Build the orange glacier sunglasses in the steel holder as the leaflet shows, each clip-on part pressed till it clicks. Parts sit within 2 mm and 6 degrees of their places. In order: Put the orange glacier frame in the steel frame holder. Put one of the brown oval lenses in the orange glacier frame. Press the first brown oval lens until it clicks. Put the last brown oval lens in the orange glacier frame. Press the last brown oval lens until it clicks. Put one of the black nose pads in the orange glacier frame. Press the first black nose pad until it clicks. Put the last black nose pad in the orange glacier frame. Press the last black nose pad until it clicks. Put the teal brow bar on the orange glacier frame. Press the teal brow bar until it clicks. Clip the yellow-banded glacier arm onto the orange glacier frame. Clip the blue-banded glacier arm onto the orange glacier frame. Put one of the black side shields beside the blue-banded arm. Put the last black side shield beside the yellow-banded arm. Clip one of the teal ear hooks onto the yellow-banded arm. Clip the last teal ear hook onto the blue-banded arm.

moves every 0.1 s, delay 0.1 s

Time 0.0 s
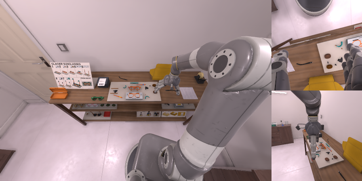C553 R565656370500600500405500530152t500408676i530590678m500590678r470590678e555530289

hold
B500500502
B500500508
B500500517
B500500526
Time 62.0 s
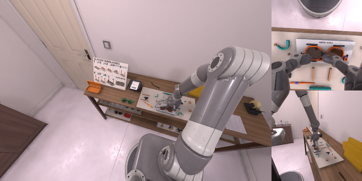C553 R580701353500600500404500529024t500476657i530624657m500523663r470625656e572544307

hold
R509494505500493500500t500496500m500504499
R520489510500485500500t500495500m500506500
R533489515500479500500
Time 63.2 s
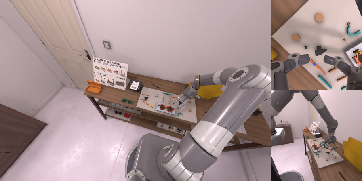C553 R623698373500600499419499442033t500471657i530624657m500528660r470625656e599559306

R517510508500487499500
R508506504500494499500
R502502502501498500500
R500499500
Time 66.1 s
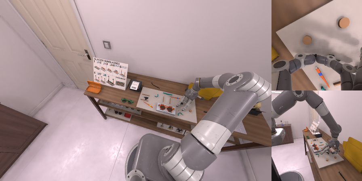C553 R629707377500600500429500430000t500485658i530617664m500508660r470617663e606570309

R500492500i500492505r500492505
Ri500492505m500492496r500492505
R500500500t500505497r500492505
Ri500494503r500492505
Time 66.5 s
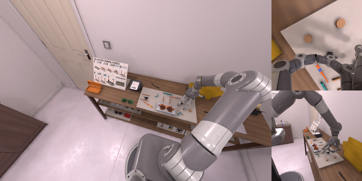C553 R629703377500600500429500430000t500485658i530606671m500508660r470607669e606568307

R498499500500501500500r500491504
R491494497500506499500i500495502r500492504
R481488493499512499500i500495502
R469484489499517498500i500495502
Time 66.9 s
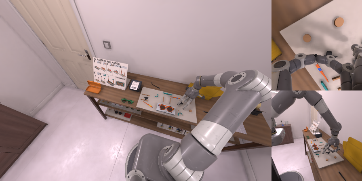C553 R627702376500600500426500433000t500485658i530600674m500508660r470597675e604566307

R460484486500521498500
R454485484500524498500
R451487482499525498500
R449491482500525498500
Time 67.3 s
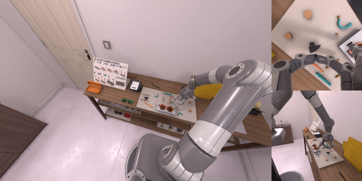C553 R611695370503600500409503459000t500485658i530595676m500508660r470595676e591553306

R448495482500525498500
R449500481500525499500
R451505482500524499500
R457512485500522498500
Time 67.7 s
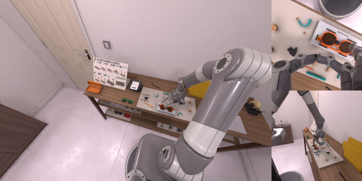C553 R588693362506600499400506497000t500485658i530595676m500508660r470594676e574544306

R465517488501520498500
R476518491500515499500
R487515495500509500500
R495509498500504500500
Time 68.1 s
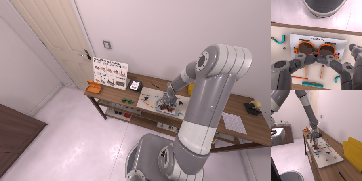C553 R573700357508600498404509527000t500485658i530595676m500508660r470594676e562544311

hold
hold
hold
R500501500
R500503500500499500500
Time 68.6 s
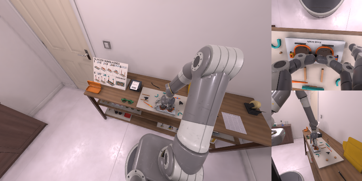C553 R571702356508600497405509530000t500485658i530595676m500508660r470594676e560545313

R500504500
R500504500
R500504499
R500503499
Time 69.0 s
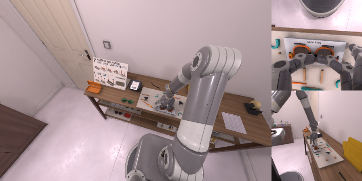C553 R571704356508600497405509529000t500485658i530595676m500508660r470594676e560546314

R500502500
hold
hold
Rt500504498m500494497
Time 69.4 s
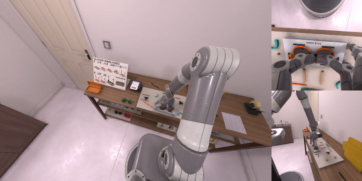C553 R571704356508600497405509529000t500485658i530595676m500508660r470594676e560547314

Rt500501499m500498499
Rt500499500m500501500
Rt500498500m500502500
Rt500496500m500504500
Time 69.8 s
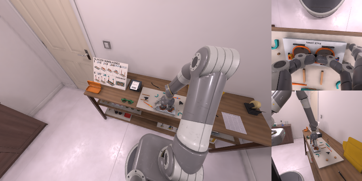C553 R571704356508600497405509529000t500485658i530595676m500508660r470594676e560547314

Rt500495500m500505500
Rt500488501i500514493m500512500r500515492
Rt500491500i500520489r500520489
R501497500t500494500i500520488r500520488
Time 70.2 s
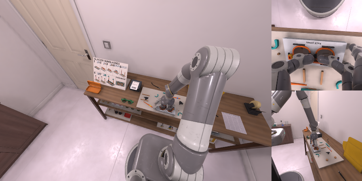C553 R571704356508600497405509529011t500479658i530598675m500514660r470597675e560547314

R502494499500500501500t500497501i500515489r500516489
R505494498501500503500t500501500i500511491r500511491
R509497497501500505500t500502500r500508494
R511500496501500505500
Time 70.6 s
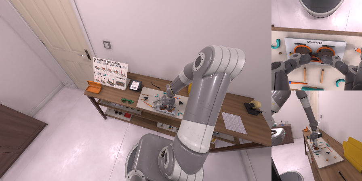C553 R572703356507600498405507529024t500474658i530620661m500521660r470620661e563546312

R510503497502500505500t500502500i500502498r500502498
R505505498
R502507499r500502498
R500508500r500504496
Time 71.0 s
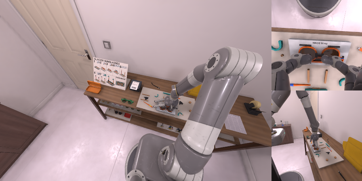C553 R576704355500600500404500529022t500476658i530624657m500521660r470622659e571546310

R500509500
R501508500m500502503
R502507500
Rm500503506
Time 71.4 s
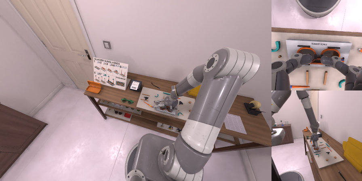C553 R575705355500600500404500529020t500476658i530624657m500520656r470622659e572548311

hold
R502501500m500504507
R502495499m500505508
R502491500e493494495
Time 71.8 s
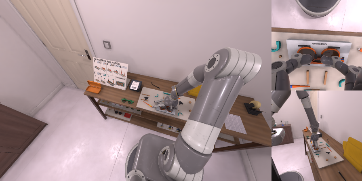C553 R576704355500600500404499529020t500476658i530624657m500520659r470622659e572547311

R500489500m500504504
R499492500m500500499
Rm500498497
hold
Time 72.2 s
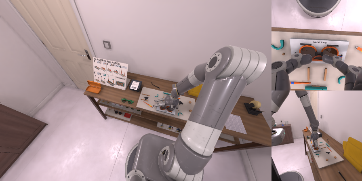C553 R576701354500600500404500529024t500476658i530624657m500524663r470622659e570544308

Rm500498498
R500499501500501500500t500496500m500503499
R501495507500508500500t500493500m500506499
R502491515500517500500t500494500
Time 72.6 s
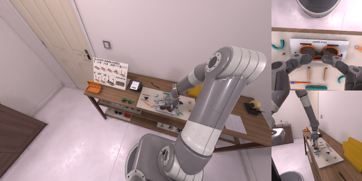C553 R576700355500600500405500531025t500475658i530624657m500523661r470622659e570544308

R503489525500525500500
R504490533500531500500
R504493538500534500500
R504496541500535500500
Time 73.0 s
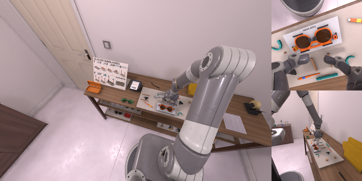C553 R577696367500600500426500567034t500470658i530624657m500528660r470622659e567545311

R505498543500535500500
R505500543500535500500
R505502542500535500500
R504504540501535500500
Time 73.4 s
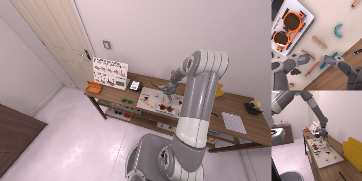C553 R579695386500600499473501596034t500470658i530624657m500528660r470622659e561553320

R504507536501532500500
R504509530501528500500
R503510521501521500500
R502509513501514499500
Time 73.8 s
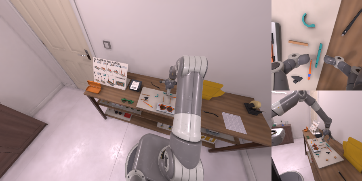C553 R581699401499600499520501598034t500470658i530624657m500528660r470622659e557564330

R501504506501507499500
hold
hold
hold
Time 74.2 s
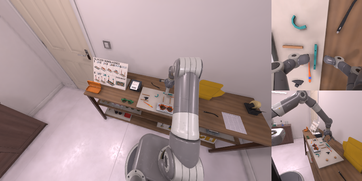C553 R582700404500600500529500596034t500470658i530624657m500528660r470622659e556568332

R500506499t500506500m500496500r500503497
R500511499t500507500m500495500
R501514499m500495500
R501515500m500495500r500503497
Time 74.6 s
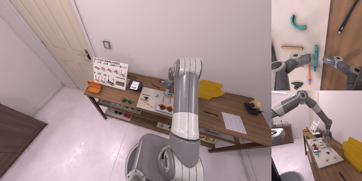C553 R582704403500600500529500596026t500475658i530624657m500524660r470621660e556569333

R500514500t500502500m500495500
R500512499t500502500m500495500
R500508500t500503500m500495500
R500504500t500504500m500495500
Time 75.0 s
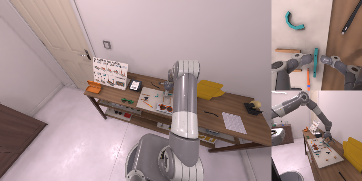C553 R582709403500600500529500596018t500477658i530624657m500519660r470621661e557573335

Rt500504500m500495500
Rt500504499m500495500
Rt500504499m500495500
Rt500504500m500495500
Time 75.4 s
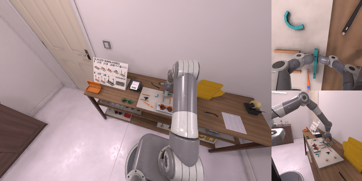C553 R582710403500600500529500596008t500482658i530624657m500513660r470621661e557573335

Rt500504500m500495500
Rt500504500m500496500
Rt500500499m500498499
Rt500502497i500496504m500495496r500502499
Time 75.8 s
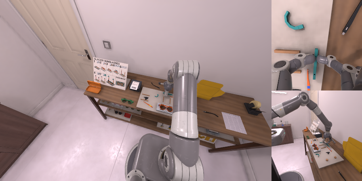C553 R582710403500600500529500596002t500484659i530624657m500510661r470621661e557573335

R500498500i500494505r500499500
R500495500t500504498i500493506m500495497r500498502
R500490500i500493505m500495498r500494505
R500486500i500492506m500494497r500492506
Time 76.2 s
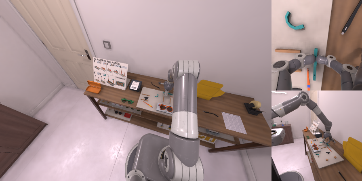C553 R582709403500600500529500596001t500484658i530618662m500509660r470620661e557573335

R500484500t500505498i500492506m500493497r500493505
R500486500i500492505m500492496r500494504
R500491500t500506497i500492505m500491495r500493505
Ri500492505m500490495r500492505
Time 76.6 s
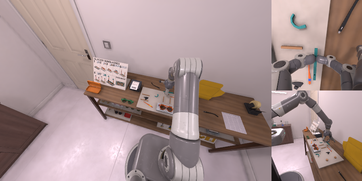C553 R582702403500600500529500596001t500484658i530609669m500508660r470611667e557569333

Rt500507496i500492505r500493504
Ri500493504r500495503
R500500498m500490494r500495503
R497500489500501501500i500497501r500495503
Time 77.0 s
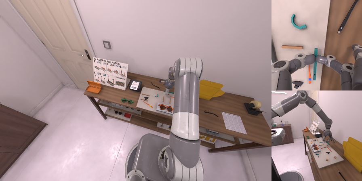C553 R582702403500600500529500596001t500484658i530600674m500508660r470603673e556568333

R493499477i500497501r500497501
R490496465
R487494457501500501500i500497501r500499500
R486494452500501502500r500496501
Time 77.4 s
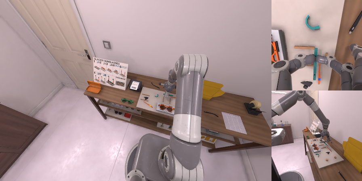C553 R578701391499600501529500596001t500485658i530597675m500508660r470599674e556562328

R486494451500501503500
R486498455
R488503461499500502500
R492508473
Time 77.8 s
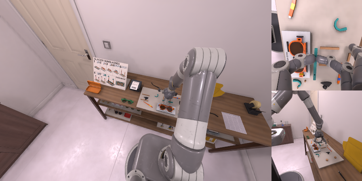C553 R572700371496600502530499595001t500485658i530595676m500508660r470595676e556550318

R496509484499501501500
R498506492
hold
hold
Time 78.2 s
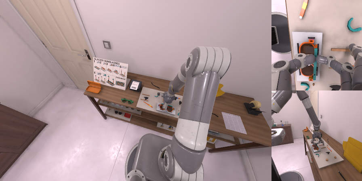C553 R570703364495600501531500595001t500485658i530595676m500508660r470595676e557548316

hold
R500502501500499500500
R500503501
R501504500
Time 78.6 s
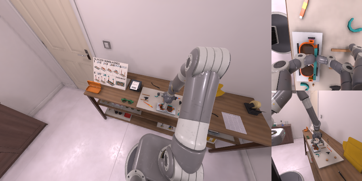C553 R570703364495600501530501595001t500485658i530595676m500508660r470595676e557548317

R501504500
R500504500
R499503500
R500502500
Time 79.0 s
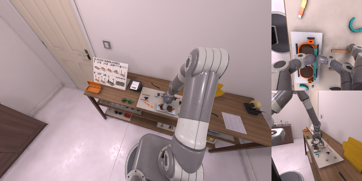C553 R570705365495600501530501595001t500485658i530595676m500508660r470595676e558550318

R500502499
hold
hold
R500500500
hold
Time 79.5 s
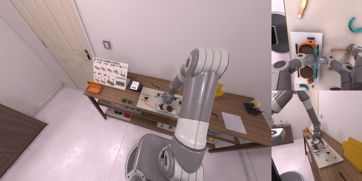C553 R570705365495600501530500595001t500485658i530595676m500508660r470595676e558550318

hold
hold
R500501500t500504498m500494497
R500502500500499500500t500501500m500499500
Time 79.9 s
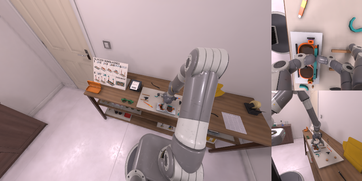C553 R570705365495600501530501595001t500485658i530595676m500508660r470595676e558550318

Rt500499500m500501500
Rt500497500m500503500
Rt500495500m500504500
R500500499t500493500i500505497m500509500r500505498
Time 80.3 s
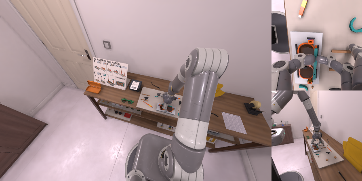C553 R570705365495600501529501596003t500483658i530595676m500510660r470595676e558550318

R500497500t500485502i500517491m500516500r500515492
R500495500t500483500i500520488m500520500r500517491
R500494499t500488500i500517490r500516490
R501493497499501500500i500513491r500514490
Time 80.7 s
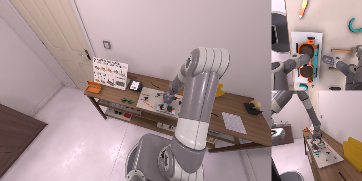C553 R570704364495600501529500596035t500469659i530611667m500527660r470609668e558549317

R504495490497500499500i500510493r500512491
R508497482496500498500t500499500i500507494
R509500479496500498500r500505496
R507503480496500499500
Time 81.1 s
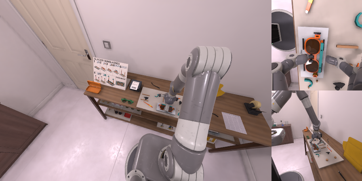C553 R573702359497600497530504595044t500465658i530623659m500533660r470623658e557547315

R504507488497500499500
R501509497
R500511500
R499513499
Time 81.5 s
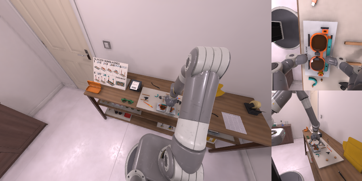C553 R574705355498600495530506595042t500465658i530624657m500531658r470624657e557548316

R499512498m500502504
R499511497m500504506
R498510496m500505508
R498508495497500501500m500506509
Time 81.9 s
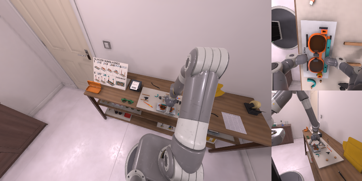C553 R574706356499600496530504595041t500465658i530624657m500529654r470624657e557549318

R498501495m500507510
R498494495m500507510
R499490496m500507508
R499490499
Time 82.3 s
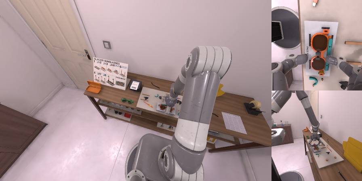C553 R574703354498600495530506595046t500465658i530624657m500534663r470624657e556547315

R500493500m500500499
R500497501m500496496
Rm500496495
R500500500
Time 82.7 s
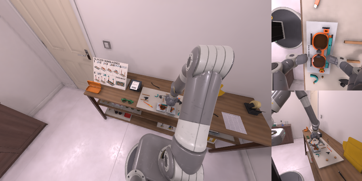C553 R574701354498600494530507595046t500465658i530624657m500534663r470624657e556546314

hold
R498499500500501500500t500502500m500497500
R490494504501504499500m500495500
R480489508502507498500m500495500
R469489512503510497500t500502500m500499500
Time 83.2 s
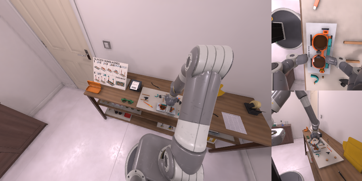C553 R572700355498600494533506594041t500466658i530624657m500531660r470624657e553545313

R460492515504512496500t500504499i500499501m500497498r500499501
R454496518505513496500t500504500i500501500m500498500r500501499
R451500519505513497500t500502499i500499501m500496499r500499501
R452504519505514497500t500504498i500494505m500492497r500494505
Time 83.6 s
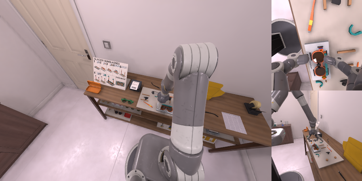C553 R555696361503600500549499587034t500469658i530624657m500527659r470624658e539543311

R454507519506514497500t500501500i500499500m500498500r500500499
R458509516505512497500t500503499i500501499m500496499r500497502
R466510513505510498500t500500501i500503497m500504502r500504497
R477511509504507499500i500503497
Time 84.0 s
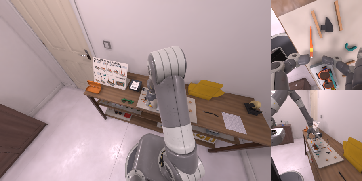C553 R535699370508599506566490574027t500472657i530618663m500523659r470621659e521547311

R486509506503505499500t500499501
R493505503
hold
Ri500506495
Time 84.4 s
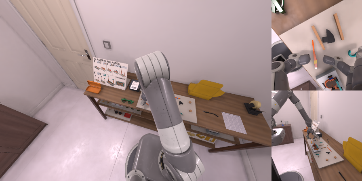C553 R528702373511599510572486568030t500472658i530616665m500526660r470625657e512551312

hold
R500501499500500501500t500506500i500509492m500495500
R500506499498500502500t500506500
R501511500497500503500
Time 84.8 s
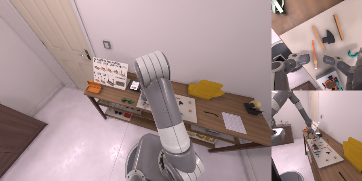C553 R528703373510599510572486568030t500472658i530618662m500525660r470625657e513551312

R501514500497500504500t500503500m500495500
R501515499497500503500t500502500m500495500
R501514499t500503500
R500511500t500504500m500495500
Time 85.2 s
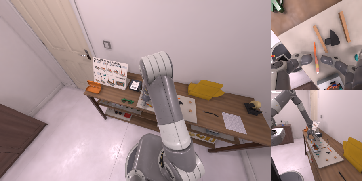C553 R528709372506600505572493569018t500477658i530620661m500519660r470625657e517555318

R500507500m500495500
R500503500t500504499m500495500
Rt500504499m500495500
Rt500504499m500495500
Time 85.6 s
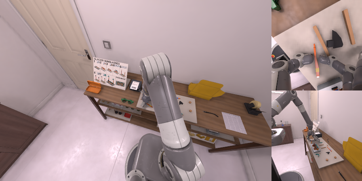C553 R528712372505600505572493569009t500481658i530620661m500513660r470625657e517557320

Rt500504500m500495500
Rt500504500m500496500
Rt500504500
Rt500501499i500504496m500498499
